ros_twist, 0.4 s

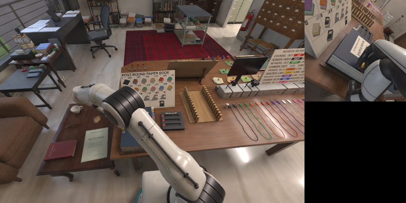R 548 349 84, 0 -1 -100, 2 -100 1, 27, tips 23 31 156, 24 97 157, 9 62 105, -14 57 94, -30 55 85. Base. Camera 21 153 802, 68 -5 -73, -8 -100 0

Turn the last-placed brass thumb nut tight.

twist: {linear: {x: -0.048, y: -0.066, z: 0.000}, angular: {x: 0.00, y: 0.00, z: 0.00}}
gripper: {position: 0.030}
thumb: {thumb_x: 0.000, thumb_y: 0.000, thumb_z: 0.000}
index: {index_x: 0.000, index_y: 0.005, index_z: 0.002}
middle: {middle_x: 0.000, middle_y: 0.000, middle_z: 0.000}
ring: {ring_x: 0.000, ring_y: 0.000, ring_z: 0.000}
little: {little_x: 0.000, little_y: 0.000, little_z: 0.000}
cmd_vel: {linear: {x: 0.002, y: 0.001}, angular: {z: -0.002}}
